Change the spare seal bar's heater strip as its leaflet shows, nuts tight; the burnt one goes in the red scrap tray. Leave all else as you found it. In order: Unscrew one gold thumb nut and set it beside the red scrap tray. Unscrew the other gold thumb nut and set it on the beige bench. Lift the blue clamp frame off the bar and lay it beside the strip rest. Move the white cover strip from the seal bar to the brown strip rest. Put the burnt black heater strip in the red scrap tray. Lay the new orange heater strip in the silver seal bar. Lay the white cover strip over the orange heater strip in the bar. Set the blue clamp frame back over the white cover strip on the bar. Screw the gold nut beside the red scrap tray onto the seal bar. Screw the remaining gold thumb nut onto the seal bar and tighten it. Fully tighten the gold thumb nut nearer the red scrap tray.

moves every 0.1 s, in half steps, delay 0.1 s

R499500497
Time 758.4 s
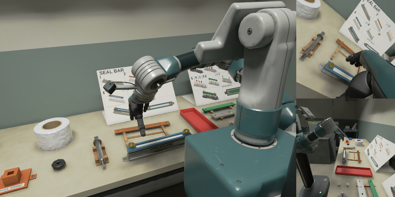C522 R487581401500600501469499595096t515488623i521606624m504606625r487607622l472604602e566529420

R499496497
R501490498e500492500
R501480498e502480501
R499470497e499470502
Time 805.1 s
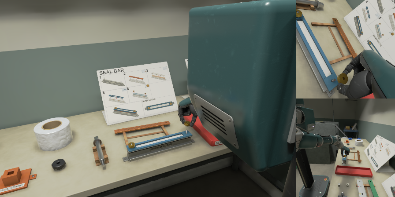C522 R538606445500600500423500564011t515528625i515563626m507545563r490543556l478541552e635534418

R527512567500530500500
R518530549500522500500
R511550529501512498500i501491498
R505562510t501511497i502489497
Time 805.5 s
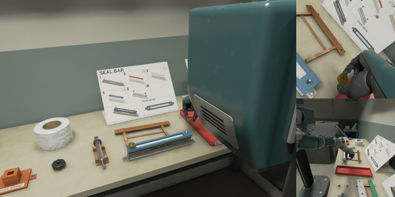C522 R544609459500600499438500579011t515528625i515563626m507545563r490543556l478541551e634534418

R500564500502502501500t501510497i502490497
R499554497t501511497i502488496
R499540497t500509498i501490497
R499520497t501509498
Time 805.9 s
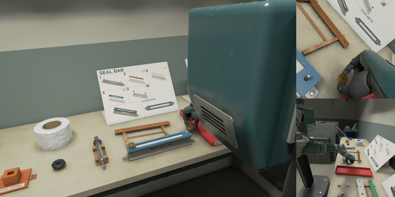C522 R545623461500600500440500580011t515528624i516563626m507545563r490543556l478541551e631542417

Ri501491498
hold
hold
hold
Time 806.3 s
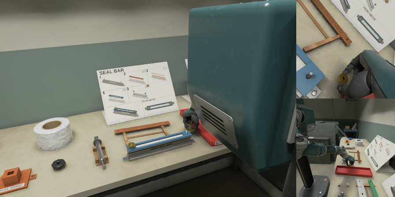C522 R545625461500600500440500580012t516527624i515563626m507545563r490543556l478541551e631543417

R499502497
R499504497e497496503
R499506497
R499506497
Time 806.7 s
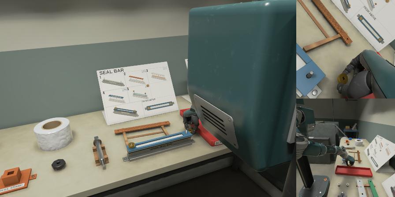C522 R545626461500600500440500580012t516527624i515563626m507545563r490543556l478541551e631543417

R499506497
R499498497t501511498i502489497
Rt501512497
Ri502488496
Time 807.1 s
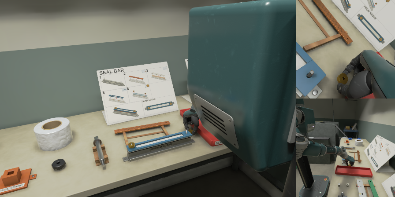C522 R545626461500600500440500580011t516528625i515563626m507545563r490543556l478541551e630543417

hold
hold
hold
Rt500509498i501491498
Rt500504499i500497499
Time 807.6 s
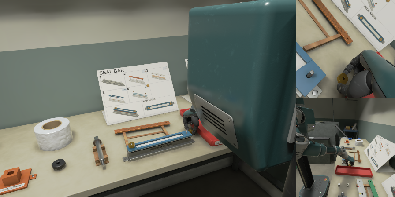C522 R545626461500600500440500580011t516528624i516563626m507545563r490543556l478541551e630543417

Rt500499500i500501500
hold
Rt500498500i500501500
Rt500498500i500502500
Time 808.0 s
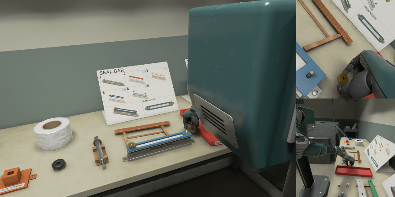C522 R545626461500600500440500580014t515526625i515565626m507545563r490543556l478541551e630543417

Rt500495500i500506500m500500501r500500501l500500501
Rm500498504r500498503
Rt500498500m500500506r500497504l501498505
Rm500500506r500497504l500499504
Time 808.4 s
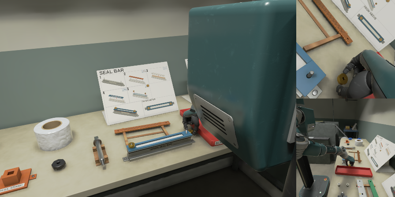C522 R545626461500600500440500580020t515522625i515569626m507544565r490542557l478541552e630543417

R499498497t500501500m500500506r500499506l500499502
R499484497m500500502l500500502
R499466497m500500502
R499442497m500500502r500500502
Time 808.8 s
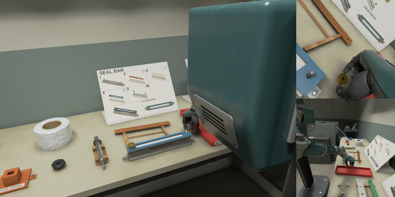C522 R545624461500600500440500580020t515522625i515571626m507544571r490540564l478540556e631541417

R499422497l500500502
R480414486r500500501
R458420470500498500500m500500501e487470517
R432448454
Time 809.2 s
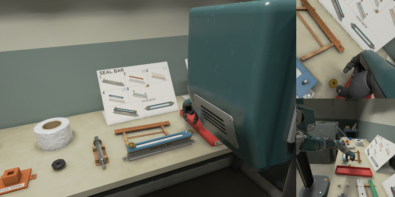C522 R543610460500600500440500580020t515522625i515571626m507544573r490540566l478540558e633536418

R415480441l501499501
R406498436498498499500
R406500436e419526528
R404498435500498500500e412524525
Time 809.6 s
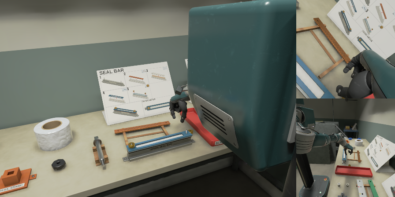C522 R526604449500600500439500579020t515522625i515571626m507544574r490540566l479539559e622538424

R405498433e408526519
R407500434500498500500e406528512
R406500436e402526507
R406498436502498501500e400524500
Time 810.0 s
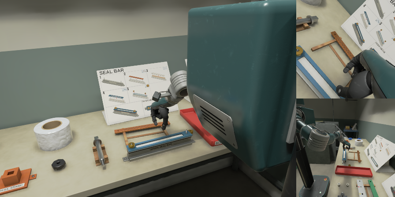C522 R505604436500600499438500578020t515522625i515571626m507544574r490540566l479539560e602544429

R408500437e400520493
R421506443500498500500
R434514454500498500500
R458524470
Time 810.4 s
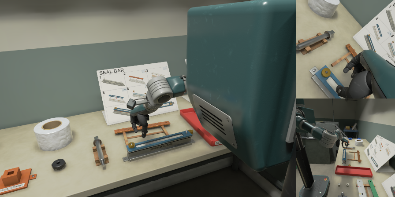C522 R485604423500600500437500578020t515522625i515571626m507544574r490540566l479539560e581548428

R478530484
R492522493
hold
hold
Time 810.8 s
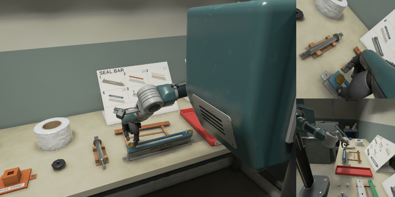C522 R479609420500600500437500577020t515522625i515571626m507544574r490540566l479539560e574552425

hold
R497508501
R496516505
R498520506
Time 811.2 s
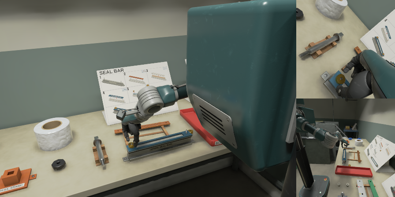C522 R479611420500600500437500577020t515522625i515571626m507544574r490540566l479539560e574553425

R499518502
R501512498
hold
hold
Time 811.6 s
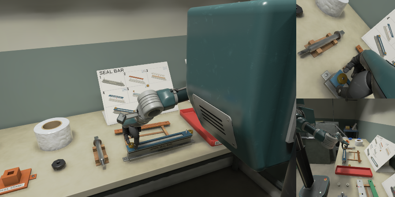C522 R479614421500600500437500577020t515522625i515571626m507544574r490540566l479539560e574555424

Rt500503500i500495500
Rt500506500i500493500
Ri500493500
Rt499505500i500493500
Rt499500500i500496499
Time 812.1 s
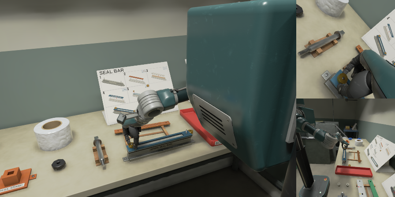C522 R479614421500600500437500577013t515527625i515566626m507544574r490540566l479539560e574555424

Rt501511497i502486496m500500499r500500499l500500499
Rt502523492i504476490m500500497r500500497l500500497
Rt503531487i506469485l501500497
R499500497500496500500t503530488m500500497r500500497e500490506
R499500497500472500500t503531488i506469486m500500497r500500497l501501497
